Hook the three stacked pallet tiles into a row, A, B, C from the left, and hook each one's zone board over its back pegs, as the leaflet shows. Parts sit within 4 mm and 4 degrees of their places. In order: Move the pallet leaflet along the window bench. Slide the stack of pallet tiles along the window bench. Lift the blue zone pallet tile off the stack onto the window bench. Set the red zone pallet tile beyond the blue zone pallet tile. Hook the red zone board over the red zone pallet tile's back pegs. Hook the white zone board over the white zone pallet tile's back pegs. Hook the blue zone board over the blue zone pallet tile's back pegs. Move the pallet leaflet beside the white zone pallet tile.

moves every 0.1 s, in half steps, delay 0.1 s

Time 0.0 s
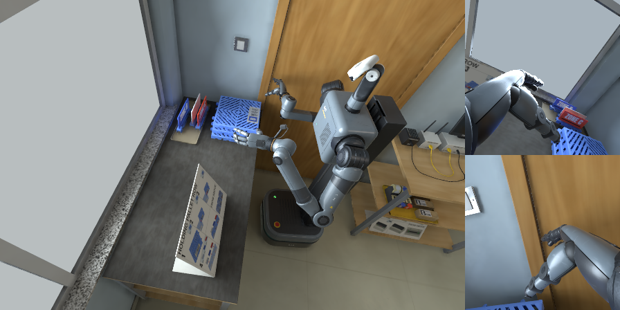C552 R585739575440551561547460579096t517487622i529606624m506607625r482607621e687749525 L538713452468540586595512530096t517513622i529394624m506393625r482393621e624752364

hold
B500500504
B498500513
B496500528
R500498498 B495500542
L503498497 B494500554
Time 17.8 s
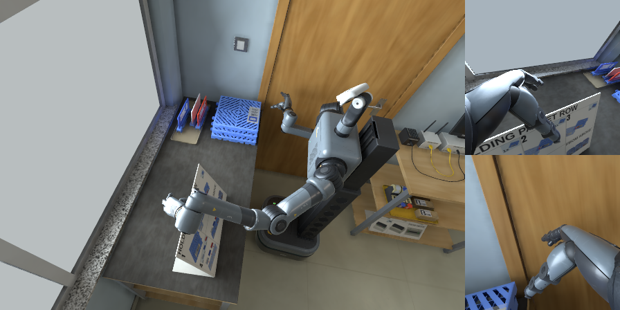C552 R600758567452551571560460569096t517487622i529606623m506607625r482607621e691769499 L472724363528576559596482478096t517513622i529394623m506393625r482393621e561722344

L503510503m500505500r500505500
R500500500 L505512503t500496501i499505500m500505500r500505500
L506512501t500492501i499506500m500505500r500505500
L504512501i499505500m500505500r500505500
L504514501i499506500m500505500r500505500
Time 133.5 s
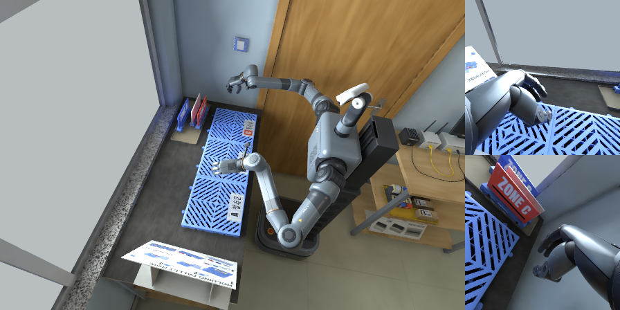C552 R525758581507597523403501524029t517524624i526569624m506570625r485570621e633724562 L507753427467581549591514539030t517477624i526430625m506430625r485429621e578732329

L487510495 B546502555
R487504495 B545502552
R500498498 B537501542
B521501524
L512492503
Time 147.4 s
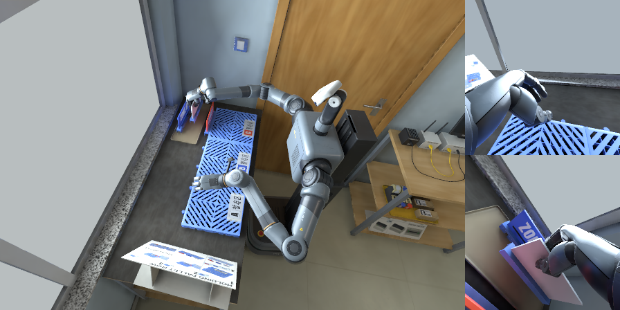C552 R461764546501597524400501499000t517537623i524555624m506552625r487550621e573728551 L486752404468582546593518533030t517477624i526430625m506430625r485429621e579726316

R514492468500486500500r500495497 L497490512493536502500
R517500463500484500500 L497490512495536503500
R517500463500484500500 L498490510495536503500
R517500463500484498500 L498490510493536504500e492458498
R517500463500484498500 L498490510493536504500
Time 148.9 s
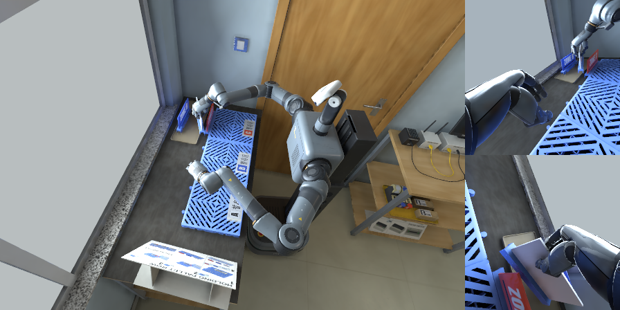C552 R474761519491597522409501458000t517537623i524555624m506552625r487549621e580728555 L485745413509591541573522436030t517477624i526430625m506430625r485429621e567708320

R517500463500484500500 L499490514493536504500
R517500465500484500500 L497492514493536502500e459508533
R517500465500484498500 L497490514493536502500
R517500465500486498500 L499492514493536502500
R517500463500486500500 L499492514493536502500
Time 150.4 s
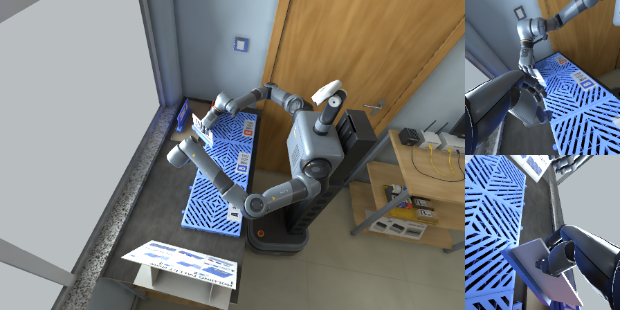C552 R488761488482597516438502421000t517537623i524555624m506552625r487549620e579730554 L484739424525597505486509401030t517477624i526430625m506430625r485429621e540710352

R529498431500466500500 L501502521
R530498427500464500500 L501502521
R532500428500464498500 L501502521500500500500
R530498427500464500500 L499502520
R531498425498464500500 L501504523
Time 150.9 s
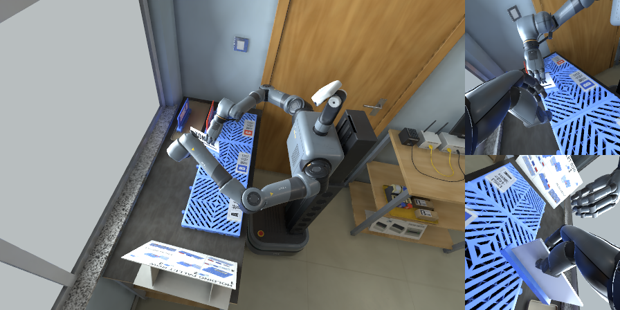C552 R496761468478597510466502406000t517537623i524555624m506552625r487549620e573732550 L484740429524597503482507402030t517477624i526430625m506430625r485429621e537709356

R531498425498462500500 L501504523
R531500425500462500500 L501502521
R530498427500464500500 L501502521
R530498429500466498500 L501504521
R525498442500472500500 L501504519
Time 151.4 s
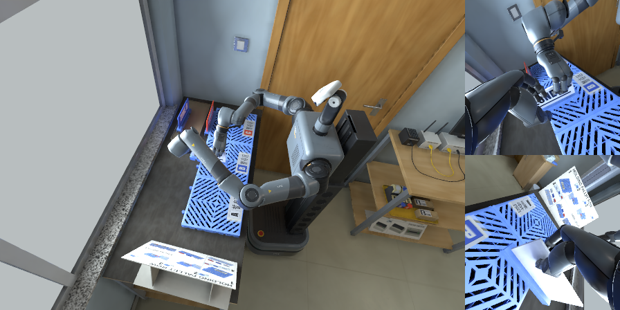C552 R504761448476597501500501400000t517537623i524555624m506552625r487549620e563734542 L484741435525597503481507402030t517477624i526430625m506430625r485429621e536709360

R516498459500478500500 L501502513
R509498480 L500500506
R504498493
hold
hold
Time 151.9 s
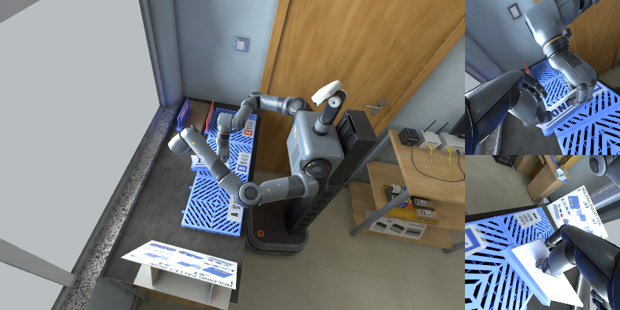C552 R508761438476597498517502401000t517537623i524555624m506552625r487549620e558735536 L484741438524597503482507402030t517477624i526430625m506430625r485429621e536710362

L496524509501502496500t500498500i500502500m500503500r500502500
L489548518504502493500t500495500i500504500m500505500r500504500
Rt502527488i499484493r500497498 L486560523504502491500i500504500m500505500r500504500
L485558521502504492500t500495500i500505500m500505500r500504500
L492552515501502496500t500496500i500505500m500505500r500504500
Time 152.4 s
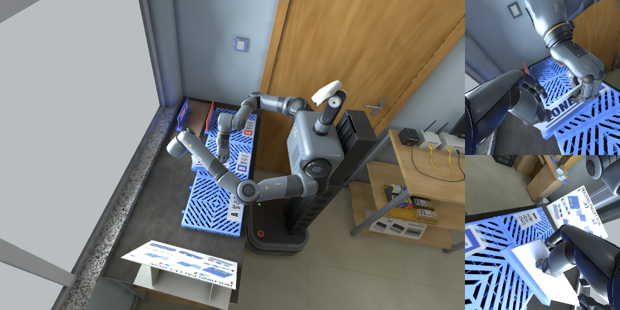C552 R508761438476597498516502401000t517537623i524555624m506552625r487549620e558735536 L482749442529596505481510402023t517473624i525433625m506434625r486433621e534713368

L500548506t500496500i500505500m500505500r500504500e500514510
L504548501500500500500t500495500i500505500m500505500r500505500
L504544499t500501500i500505500m500505500r500504500
L504528501i500505500m500505500r500505500
R500500500500498502500 Li500505500m500505500r500505500
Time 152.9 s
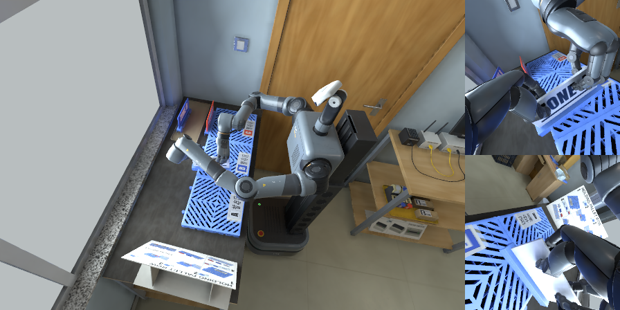C552 R508761438476597498516502401000t517537623i524555625m506552625r487549620e558735536 L482763444531595505480511403011t517468624i525441625m506442625r486439621e534718373

Li500505500m500505500r500505500
R502498500 Li499505500m500504500r500505500
R500498500500500500500 Lt500490498i500504499m500502499r500505500
R500498500 Lt501480494i499509496m500504497
Lt503471489i499514493m500507496r501506500
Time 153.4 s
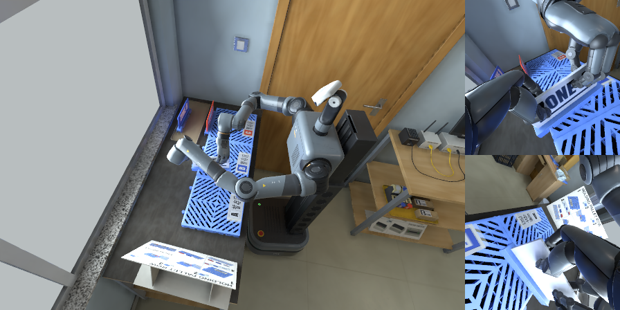C552 R508761438476597497517501401000t517537623i524555625m506552625r487549620e558735536 L482764444531595504480511403005t517470624i524448625m506448625r487447621e534719373

Rt503527488i499483493r500498499 Lt503472489i499517492m500507496
Lm500508496
Lr500505498
R500500500t502521492i499487495m500493497r500499499 L500500500t504474489r500506497
Rt500507498i500496499m500498499r500499500
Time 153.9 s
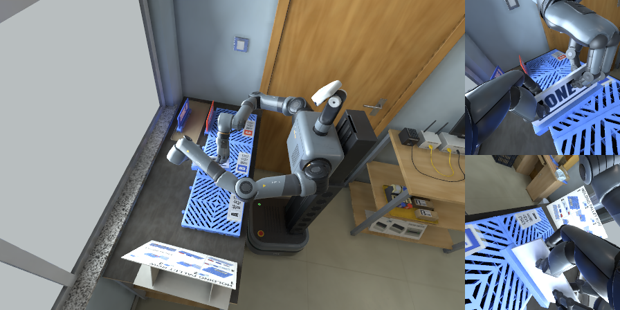C552 R508761438476597497517501401000t517537623i524555625m506552625r487549620e558735536 L482764444531595505480511403000t517465623i524447624m506449624r487452621e534719373

Rt500499500i500501500m500501500r500501500
Rt500499500i500501500r500501500
Rt500499500i500502500m500502500r500502500
Rt500498500i500502500m500502500r500503500
Rt500495500i501506500m500507500r499508500
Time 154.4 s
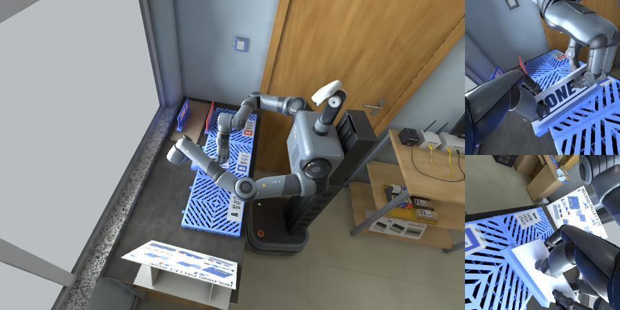C552 R508761438476597497517501401005t517534623i524558625m506554625r487551620e558735536 L482764444531595504480511403000t517465623i524447624m506449624r487452621e534719373

Rt500488499i501510499m500511499r499516501
Rt500488500i501511499m500511499r499513501 Li499518491r500503498
Rt500493500m500510500r499510501
Rt500499500r499506500
Rt500501500
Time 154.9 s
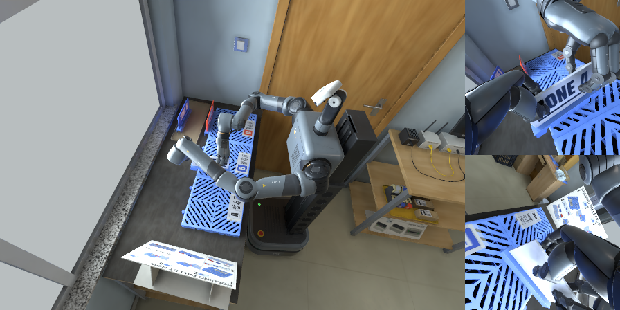C552 R508761438476597497517501401030t517522623i526570624m506568624r486567621e558735536 L482764444531595504480511403000t517465623i524447624m506450624r487453620e534719373

hold
hold
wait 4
R502496500
R502482500
R500466500 Lr500502499
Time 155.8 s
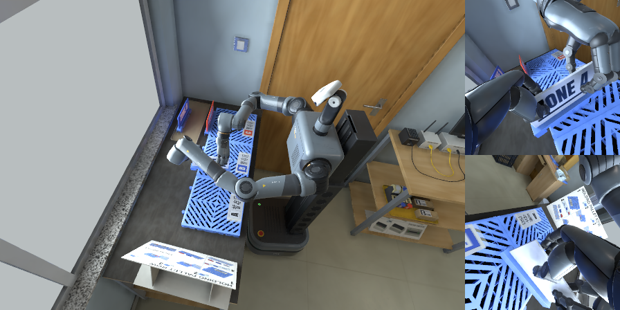C552 R508760438476597497517501401030t517523623i526570624m506570625r485570621e558735536 L482764444531595505480511403000t517465623i524447624m506450624r487452620e534719373

R500448498 L500496500
R500438500500502500500 L500496498
R498442508498506500500 L501496488500496500500
R498458518499512498500 L500496473500490500500
R494480532497522497500 L497494452500482500500
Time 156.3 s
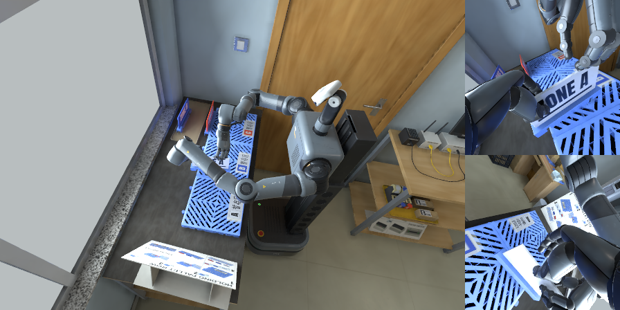C552 R508746440476597497514501401030t517523623i526570624m506570625r485570621e555730536 L482764442531595505482511402000t517465623i524447624m506450624r487452620e535719372

R491498543495532497500 L496492433500476500500
R490506549495536497500 L496492423498472500500e527498414
R489506551495536497500 L496490423498470500500e531492417
R489508553495536497500 L496492423498472500500e535492424
R489508553495536497500 L496494423500472500500e538494429
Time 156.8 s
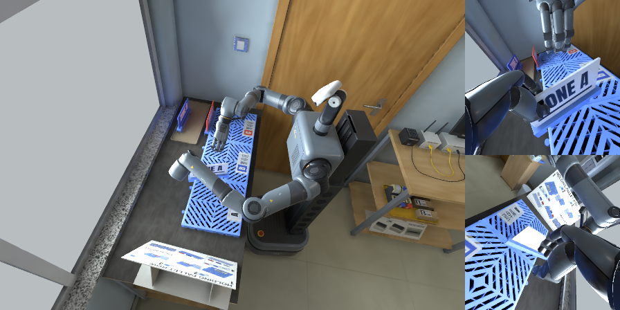C552 R505746452479598499484496401030t517523623i526570624m506570625r485570621e564730544 L481762424528595511506510401000t517465623i524447624m506450624r487452620e541719351

R487508550495536497500 L496492423500472500500
R487508550495538495500 L496492423498472500500
R489506551495538497500 L496492423498472500500
R489508551495536497500 L496492425498472500500
R489508551495534497500 L495492431498470500500
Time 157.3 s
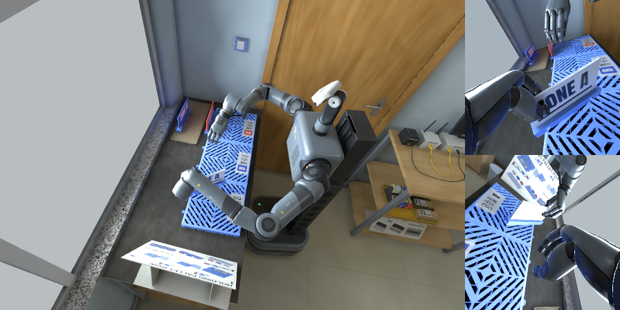C552 R502748466483599500451492413030t517523623i526570624m506570625r485570621e574729552 L479760403524596517532509406000t517465623i524447624m506450624r487452620e552717334

R490506549495534497500 L493496436498470500500
R490506547495532497500 L488498450500470500500e534484469
R489506543497530497500 L484500463500468500500e527478476
R490506539497528497500 L481502479498466501500e521486482
R491506537497526497500 L476504490498464501500e515490487
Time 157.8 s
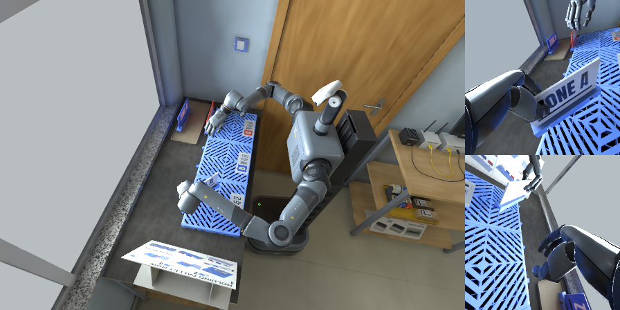C552 R499750479488599500427491432030t517523623i526570624m506570625r485570621e583728556 L476760389518596522558508419000t517465623i524447624m506450624r487452620e561713324

R491504535496524499500 L474504498498464501500e510492492
R493506535497524497500 L475506500498464501500e508492494
R493502535497524497500 L473504502498462501500
R493504535497524497500 L473504500498462501500
R491504535496524499500 L473504502500464502500
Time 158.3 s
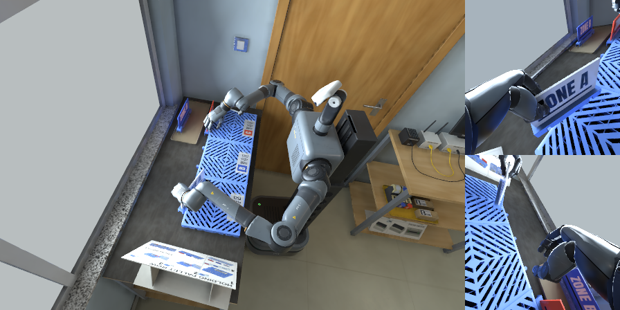C552 R497752488490600498413491451030t517523623i526570624m506570625r485570621e588728558 L468761389509597524582507444000t517465623i524447624m506450624r487452620e563711322

R492506533496524499500 L475506502500464502500
R493504527499520498500 L481506501500470502500
R497502520499514498500 L485502501500478502500
R500500510
hold
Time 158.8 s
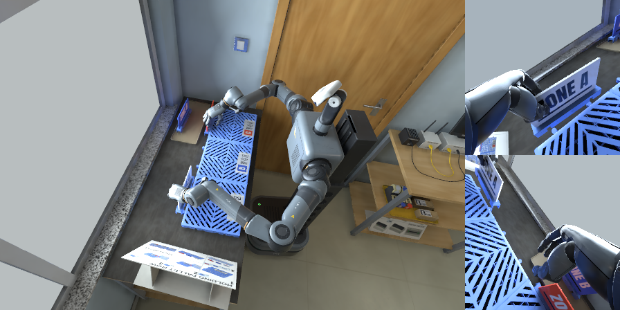C552 R495753496492600497406492468030t517523623i526570624m506570625r485570621e591728559 L462763389501597525594508467000t517465623i524447624m506450624r487452620e563711323

L500500500
hold
hold
L500504500502498499500
L500508498
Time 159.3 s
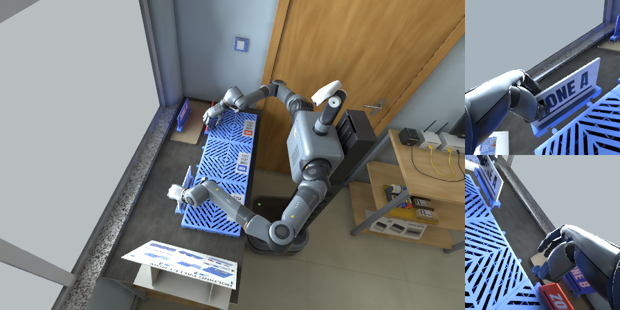C552 R495753496492600497406492468030t517523623i526570624m506570625r485570621e591728559 L462763389501597525594508467000t517465623i524447624m506450624r487452620e563711323

L500510498502500499500
L499510498504500499500
L499510498505500497500
L499510496505498497500
L499510498
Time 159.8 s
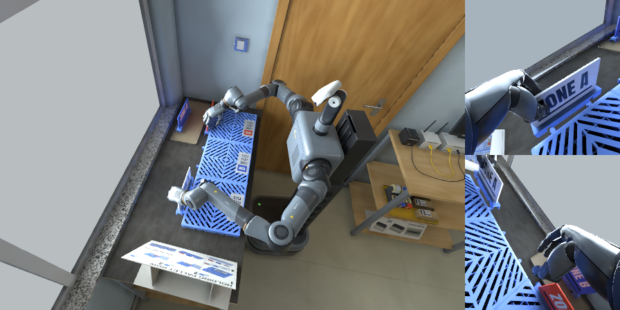C552 R495753496492600497406492467030t517523623i526570624m506570625r485570621e591728559 L462766388503596528595507468000t517465623i524447624m506450624r487452620e563712323

L500510498504500499500
L500510498504500499500
L499510498505500497500
L498510500502500499500
R500500500 L500510500
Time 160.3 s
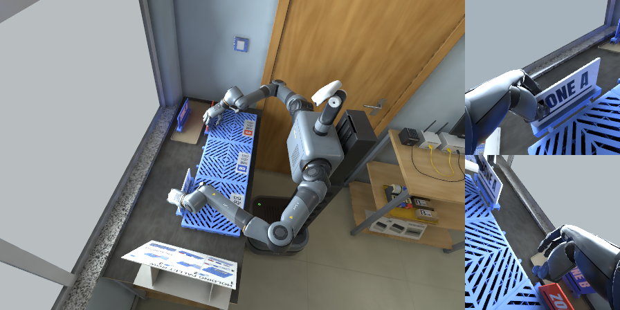C552 R495753496492600497406492467030t517523623i526570624m506570625r485570621e591728559 L462769388504595531595506469000t517465623i524447624m506450624r487452620e562714324

L502510500
L502508500
L502510500
L504510499
L507508498r500501500
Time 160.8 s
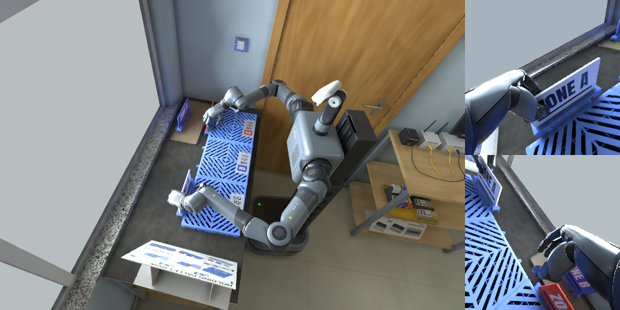C552 R495753496492600497406492467030t517523623i526570624m506570625r485570621e591728559 L462772388504595531595506469000t517465623i524447624m506450624r487452620e562715324

L507506498
L504506499
L502508500
L500510500r500503499
L500512500
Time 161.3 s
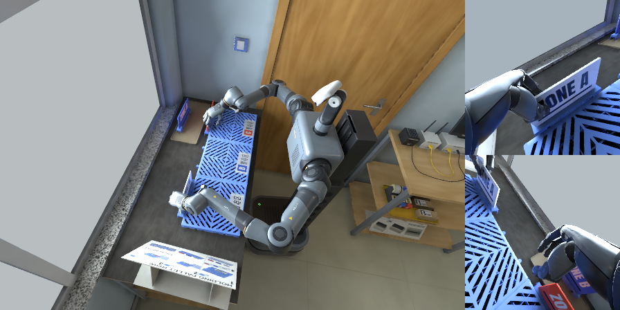C552 R495753496492600497406492467030t517523623i526570624m506570625r485570621e591728559 L463775388504595531595506469000t517465623i524447624m506450624r487452621e563716323

L500510500
L500510500
L500510500
L500510500
L500508500
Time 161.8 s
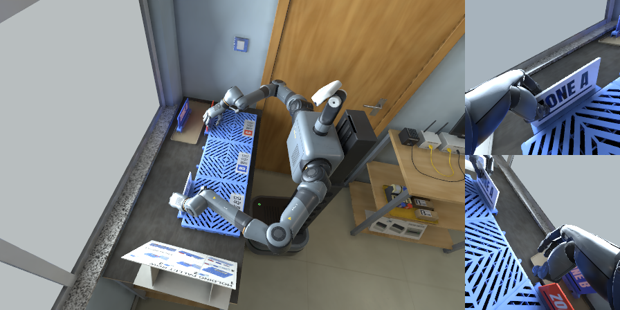C552 R495753496492600497406492467030t517523623i526570624m506570625r485570621e591728559 L462778388504595531595506469000t517465623i524447624m506450624r487452621e563718324

L500506500e500496500
hold
hold
L498500500
hold
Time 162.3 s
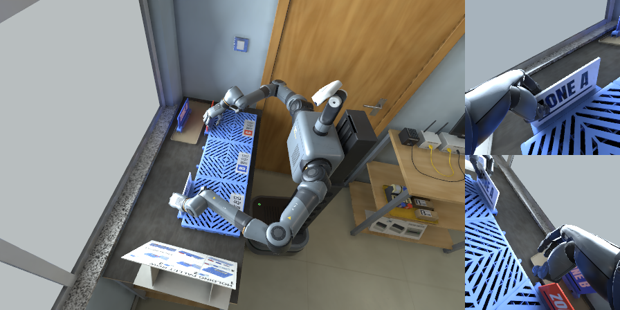C552 R495753496492600497406491467030t517523623i526570624m506570625r485570621e591728559 L462778388504595531595507469000t517465623i524447624m506450624r487452621e562717324

hold
hold
hold
L500498500
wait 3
L500500500t502482494i499512495m500504498r500502499
Lt501496499i500503499m500501500r500501500
Lt500501500i500499500m500499500r500499500
Lt500501500i500499500m500499500r500498500
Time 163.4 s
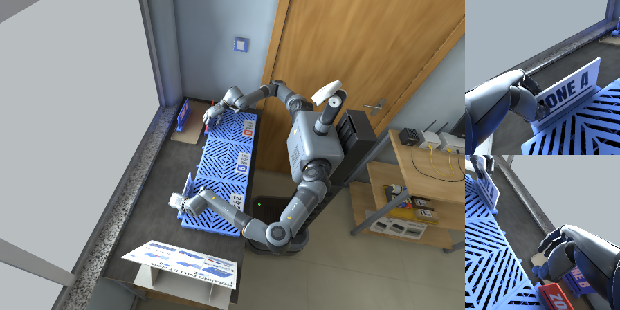C552 R495753496492600497406491467030t517523623i526570624m506570625r485570621e591728559 L462778388504595531595506469002t517466623i524446625m506449624r487452621e562717324

Lt500501500i500498500m500498500r500497500
Lt500502500i500498500m500497500r500497500
Lt500506500i501491500m500490500r499490500
Lt500512500i501486500m500486500r499485500
Lt500512500i501485500m500488500r498483500
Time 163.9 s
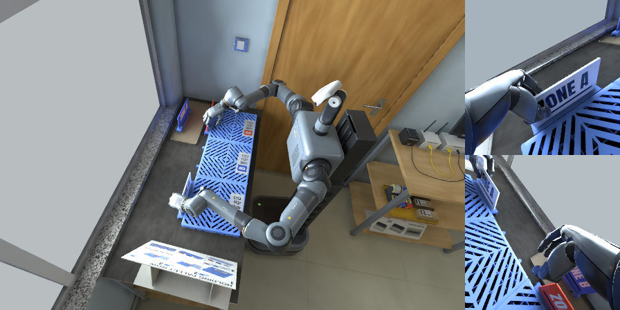C552 R495753496492600497406492467030t517523623i526570624m506570625r485570621e591728559 L462778388504595531595506469014t517471624i525440625m506442624r487444621e562717324

Lt500507500i501490500m500488501
Lt500502500r499491500
hold
hold
hold
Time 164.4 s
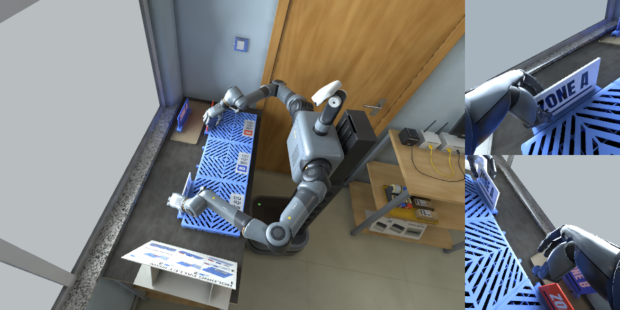C552 R495753496492600497406492467030t517523623i526570624m506570625r485570621e591728559 L462778388504595531595506469036t517480624i526427625m506427625r485427621e562717324

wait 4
L500496500
L502484500
L501470502
L502454500
L500440498
R497498503 L498432493500496498500
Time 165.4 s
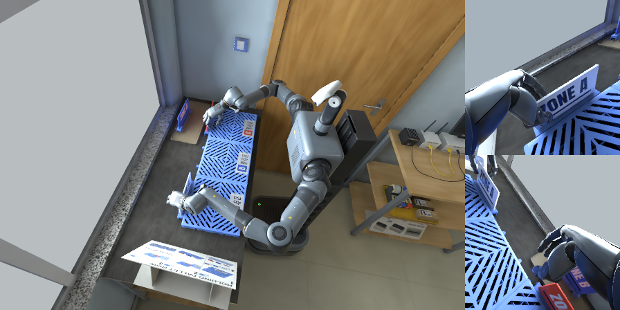C552 R495753496492600497406492467030t517523623i526570624m506570625r485570621e591728559 L462772388504595531595506469036t517480624i526427625m506427625r485427621e563715323

R491496510500502500500 L492428484502492499500
R484494517500504500500 L483418467504486499500
R478492523500506500500 L479412453506480500500
R473492524500506498500 L478412447508478500500e512462493
R473492526500506498500 L479418443509476498500
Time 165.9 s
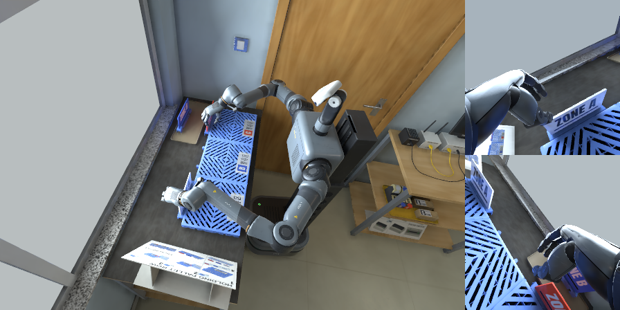C552 R492752499492600497405492470030t517523623i526570624m506570625r485570621e590727559 L459751381501594534598507479036t517480624i526427625m506427625r485427621e565707321

R470494528500506500500 L482426440509474498500
R468494531500506500500 L485436435508472500500
R465496533500508498500 L488448425509470498500
R465496535502508499500 L489454421511468499500
R462498536502508500500 L490462417511466499500
